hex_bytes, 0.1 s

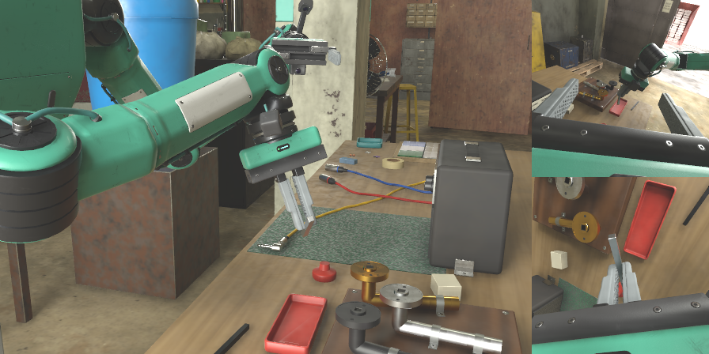R 55 272 776, 33 93 -18, -93 29 -22, 7. L 74 66 1101, 8 7 -99, -100 -4 -8, 110. Camera 407, 0 26 97, 100 0 0

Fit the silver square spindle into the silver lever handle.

86C7B57FF84E88F758FFF800800800800800800000
